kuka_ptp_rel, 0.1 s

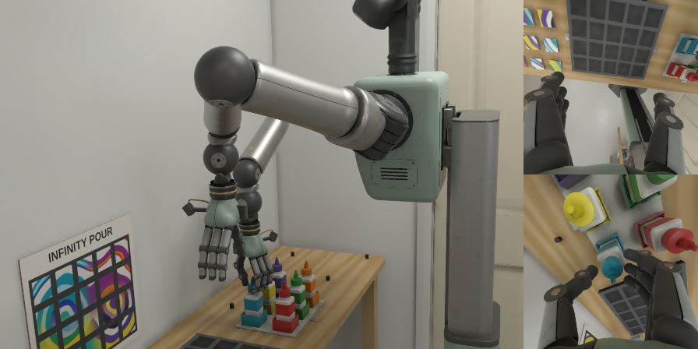R joints 93 8 -126 95 -54 0 20, 469 -30 944, -1 0 -100, -91 41 1, 39, tips 0 -29 145, 23 27 146, 0 28 147, -23 27 146. L joints 127 55 -133 134 -68 7 -107, 392 276 1125, 0 0 -100, 0 -100 0, 126, tips 0 76 145, 23 -74 147, 0 -74 147, -23 -74 147. Torso joints 907. Base. Camera -159 1394 1575, 37 -91 -20, -93 -37 -4

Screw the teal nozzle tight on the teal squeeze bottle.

R: PTP_REL {A1 1.20, A2 -0.99, A3 -1.85, A4 0.27, A5 2.01, A6 0.89, A7 -11.67}
R: GRIP(39.0)
